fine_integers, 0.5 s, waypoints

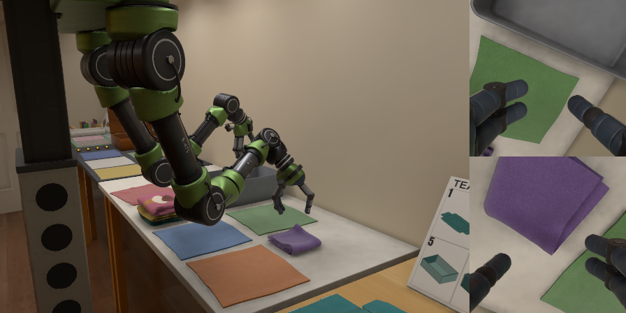R 580 -60 105, 13 0 -99, -60 80 -8, 68, tips 0 -43 145, 12 42 147, -12 42 147. L 610 282 217, 16 0 -99, 93 35 15, 36, tips 0 27 146, 12 -26 147, -12 -26 147. Base. Camera -153 -1022 538, 47 86 -21, 88 -48 -3
57958,-6029,10462,-9650,28567,-598,6765,0,-4286,14531,1152,4185,14688,-1151,4192,14655,61030,28180,21743,17204,24694,1404,3625,0,2720,14562,1152,-2614,14653,-1151,-2617,14672,0,0,0

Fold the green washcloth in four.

62733,-2186,9938,-14898,27121,-180,3884,0,-2880,14400,1152,2963,14614,-1151,2971,14581,65116,23827,17643,18596,25150,996,3633,0,2728,14557,1151,-2625,14647,-1152,-2628,14666,12,5,0
